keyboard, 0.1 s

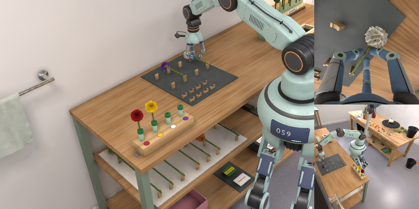R 105 959 1728, 0 100 0, 76 0 65, 19, tips 0 -17 146, 15 9 146, -15 9 147. Base. Camera 1001, -6 59 81, 100 10 0

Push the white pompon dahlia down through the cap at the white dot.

> x1
